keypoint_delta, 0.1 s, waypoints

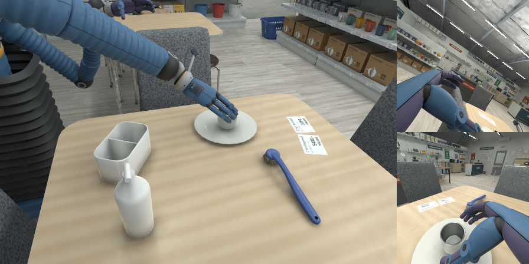R 87 450 735, 56 76 34, 57 -6 -82, 95, tips 15 -14 141, 23 96 142, 6 96 142, -10 97 137. L -249 240 1151, 64 10 -77, -76 23 -61, 116, tips 15 27 139, 23 -111 142, 6 -111 142, -11 -111 137. Camera 1282, 1 60 80, 100 -1 0

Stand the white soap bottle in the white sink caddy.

R491475493495499505504499500t500500500i500500500m500500500r500500500 L500500500500500501500500501
